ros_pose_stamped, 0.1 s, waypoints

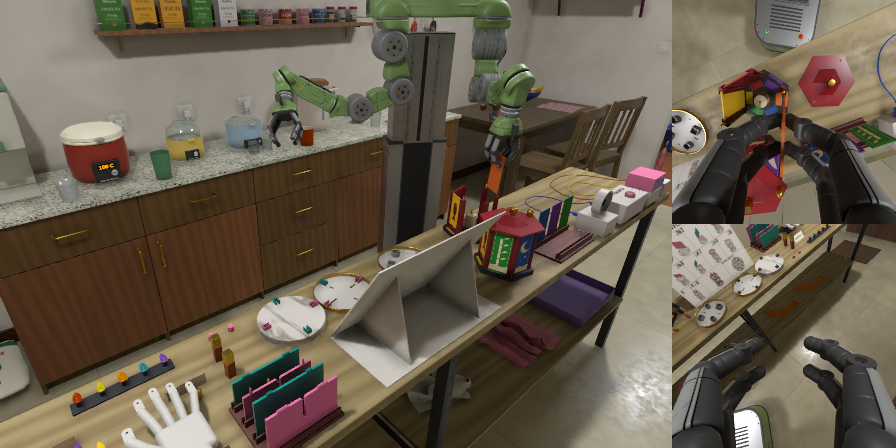R 290 -611 284, 70 -6 -71, -23 -96 -15, 45, tips 18 -30 147, 18 30 147, -18 30 147, -18 -30 147. L 538 60 257, -7 -2 -100, -11 99 -1, 0, tips 18 6 146, 18 -8 147, -18 -8 146, -18 5 146. Base. Camera 1762 -649 709, -88 13 -46, 15 99 0
right_pose: {position: {x: 0.2903, y: -0.6106, z: 0.2841}, orientation: {x: -0.914, y: 0.136, z: -0.381, w: 0.026}}
right_gripper: {position: 0.0446}
right_thumb: {thumb_x: 0.0184, thumb_y: -0.0304, thumb_z: 0.1469}
right_index: {index_x: 0.0184, index_y: 0.0302, index_z: 0.1468}
right_middle: {middle_x: -0.0184, middle_y: 0.0304, middle_z: 0.1468}
right_ring: {ring_x: -0.0184, ring_y: -0.0302, ring_z: 0.1468}
left_pose: {position: {x: 0.5383, y: 0.0602, z: 0.2567}, orientation: {x: 0.057, y: -0.998, z: 0.006, w: 0.035}}
left_gripper: {position: 0.0000}
left_thumb: {thumb_x: 0.0183, thumb_y: 0.0058, thumb_z: 0.1460}
left_index: {index_x: 0.0184, index_y: -0.0076, index_z: 0.1466}
left_middle: {middle_x: -0.0184, middle_y: -0.0081, middle_z: 0.1458}
left_ring: {ring_x: -0.0184, ring_y: 0.0054, ring_z: 0.1459}
base: {forward: 0.0000, left: 0.0000, turn_left: 0.000}

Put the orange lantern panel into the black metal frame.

right_pose: {position: {x: 0.2905, y: -0.6104, z: 0.2841}, orientation: {x: -0.913, y: 0.138, z: -0.383, w: 0.028}}
right_gripper: {position: 0.0451}
right_thumb: {thumb_x: 0.0184, thumb_y: -0.0311, thumb_z: 0.1471}
right_index: {index_x: 0.0184, index_y: 0.0311, index_z: 0.1461}
right_middle: {middle_x: -0.0184, middle_y: 0.0308, middle_z: 0.1461}
right_ring: {ring_x: -0.0184, ring_y: -0.0311, ring_z: 0.1461}
left_pose: {position: {x: 0.5393, y: 0.0592, z: 0.2515}, orientation: {x: 0.057, y: -0.998, z: 0.006, w: 0.034}}
left_gripper: {position: 0.0002}
left_thumb: {thumb_x: 0.0183, thumb_y: -0.0066, thumb_z: 0.1396}
left_index: {index_x: 0.0184, index_y: 0.0124, index_z: 0.1363}
left_middle: {middle_x: -0.0184, middle_y: 0.0098, middle_z: 0.1368}
left_ring: {ring_x: -0.0184, ring_y: -0.0131, ring_z: 0.1361}
base: {forward: -0.0004, left: 0.0003, turn_left: 0.000}
